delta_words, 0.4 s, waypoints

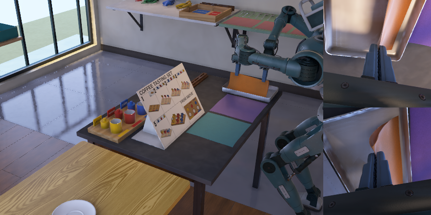R 601 906 2049, -7 99 -11, -53 -13 -84, 2. L 459 906 2144, -7 99 -13, -52 -15 -84, 2. Base. Camera 1007, 0 47 88, 100 0 0

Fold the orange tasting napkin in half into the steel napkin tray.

R right 13 down 22 away 20 tipnear 2 tipleft 1 open 3 L right 12 down 21 away 20 tipnear 2 tipleft 2 open 3 B500500500
